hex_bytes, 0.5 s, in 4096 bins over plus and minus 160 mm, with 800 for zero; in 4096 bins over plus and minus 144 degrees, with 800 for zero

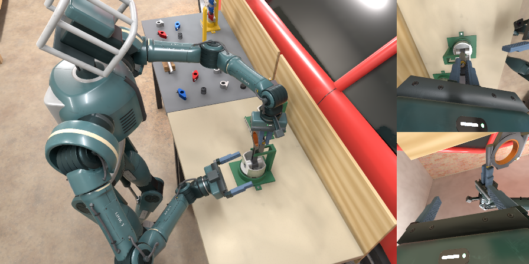R 151 934 634, 90 -37 22, -25 -2 97, 110. L 231 914 741, -1 100 -1, -100 -1 5, 12. Base. Camera 1170, 0 76 65, 100 0 0

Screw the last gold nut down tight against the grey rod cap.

8008008008008008000007FD7DF7FC8018015F5C02800800800
